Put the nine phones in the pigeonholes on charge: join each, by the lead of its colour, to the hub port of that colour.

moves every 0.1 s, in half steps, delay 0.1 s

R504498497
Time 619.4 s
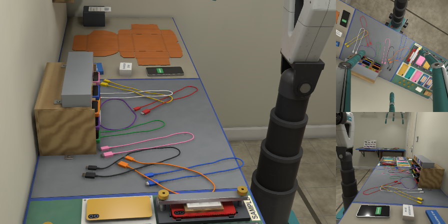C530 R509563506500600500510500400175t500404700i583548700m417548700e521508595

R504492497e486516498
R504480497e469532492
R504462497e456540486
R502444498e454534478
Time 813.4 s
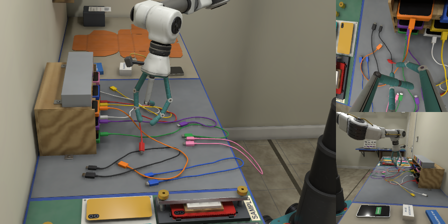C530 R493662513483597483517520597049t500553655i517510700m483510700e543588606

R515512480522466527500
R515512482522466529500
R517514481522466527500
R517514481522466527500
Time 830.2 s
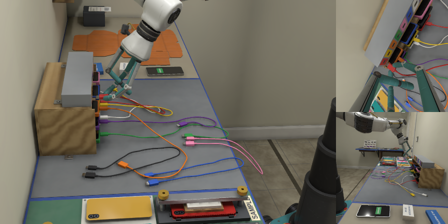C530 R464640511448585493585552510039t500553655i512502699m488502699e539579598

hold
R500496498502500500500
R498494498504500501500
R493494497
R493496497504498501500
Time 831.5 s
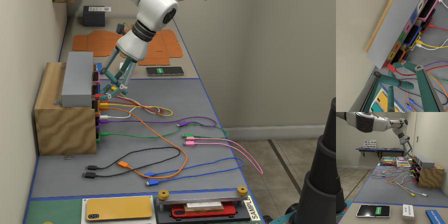C530 R461639510448585494584552512039t500553655i512502699m488502699e538578595

R492496497
R492496497
hold
hold
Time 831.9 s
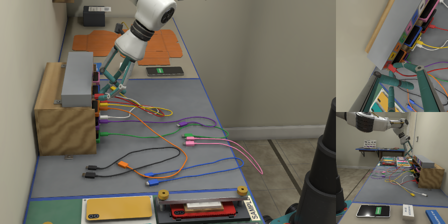C530 R460639510448585494585552512040t500553655i512505699m488505699e538578595

R496498499
hold
hold
hold
Ri488495497m512494497
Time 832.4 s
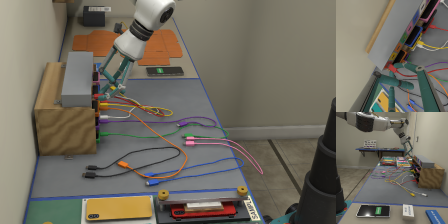C530 R460639510448586494585552512040t500553655i512505699m488506699e538577594

Ri478489490m522488490
hold
Rm522489491
Ri478493492m521493492
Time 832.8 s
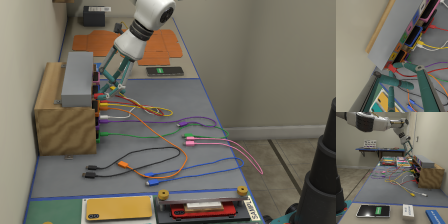C530 R460639510449586494585552512039t500553655i512503698m488503698e538577594

Ri478494492
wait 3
Ri477491490m523491490
hold
hold
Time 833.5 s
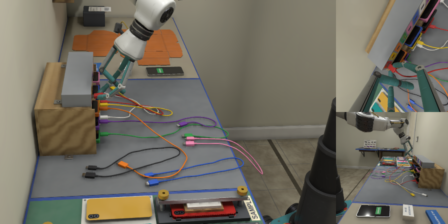C530 R460639510449586494585552512038t500553655i512502698m488502698e538577594

Ri476493491
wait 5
R496500499
R494502499
R492502499
hold
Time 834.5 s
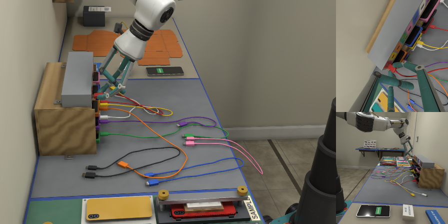C530 R460639510449586494585552512038t500553655i512502698m488502697e538577594

R490500497
R488498498
hold
hold
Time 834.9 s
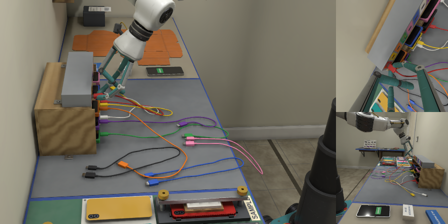C530 R460639510449586494585552512038t500553655i512502698m488503697e538577594

hold
hold
hold
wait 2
R490500499
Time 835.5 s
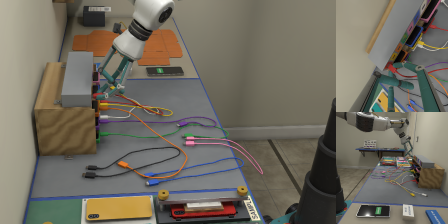C530 R459639510449586494585552512039t500553655i512503698m488503698e538577594

hold
R488500500
R486500498
hold
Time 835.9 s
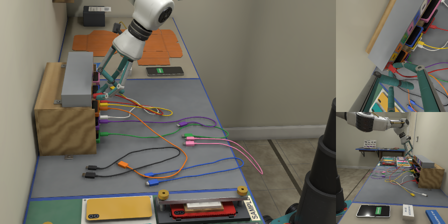C530 R459639510449586494585552512039t500553655i512503698m488504698e538577594

R486500498
hold
hold
hold
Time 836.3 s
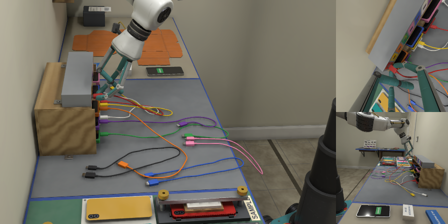C530 R459639510449586494585551512039t500553655i512504698m488505698e538577593

hold
R490498499i477489490m522489490
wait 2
Ri477490491m522490491
hold
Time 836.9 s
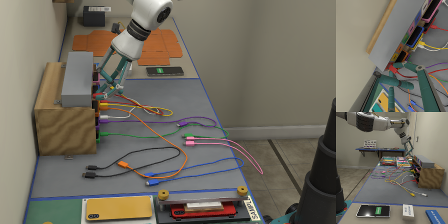C530 R459639510449586494585551512039t500553655i512503698m489504697e538577593

Ri477491490
hold
hold
hold
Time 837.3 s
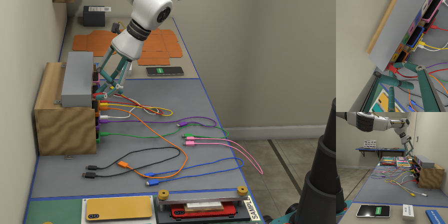C530 R459639510449586494585551512039t500553655i513504698m489504697e538577593

R490500499
hold
R488500500
R486500498
hold
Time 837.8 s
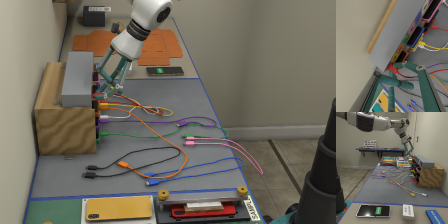C530 R458639510449586494585551512039t500553655i513504698m489505697e538577593

hold
R488500500
hold
hold
R494502501
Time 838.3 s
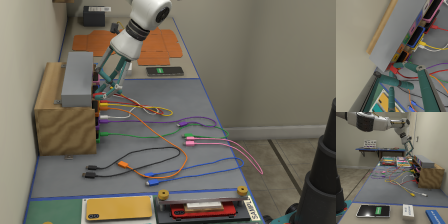C530 R458639510449586494585551513039t500553655i513504698m489505697e538577592

R498502502
R505504503
R507504503
hold
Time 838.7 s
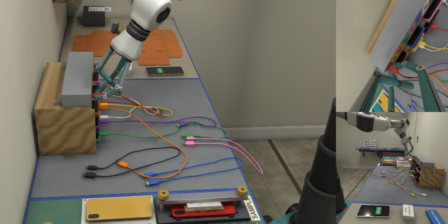C530 R458639510449586494585552512039t500553655i512502697m488503697e538577593

hold
hold
hold
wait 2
R496498499
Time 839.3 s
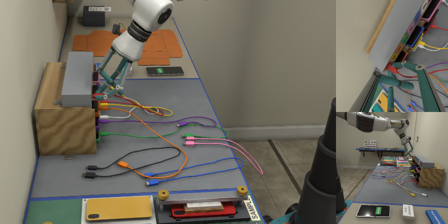C530 R459640510448585494585552512038t500553655i512501697m488502697e538578594

hold
R494496499
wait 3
Ri512507500m488507500
Ri511506499m489506499
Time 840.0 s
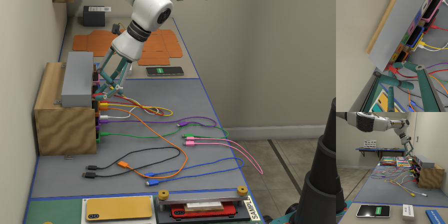C530 R459640510449586494585552512038t500553655i512502697m488502697e538577594

Ri512505498m488505498
Ri504504501m496503501
Ri497502503m503502503
Ri494501503m505501503
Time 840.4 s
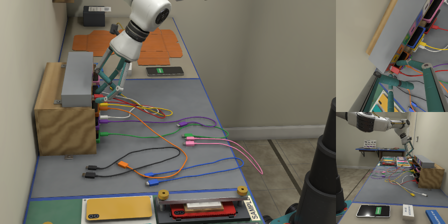C530 R457640510448585494585552512056t500553655i524508696m476509696e538577593

R504498499m505500502
Ri497500501
hold
hold
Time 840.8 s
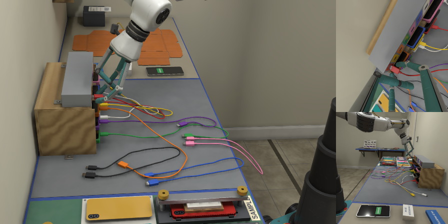C530 R458640510448585494584552512049t500553655i518510700m482510699e538577593

hold
hold
hold
R506496499
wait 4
R502492500
R502488502
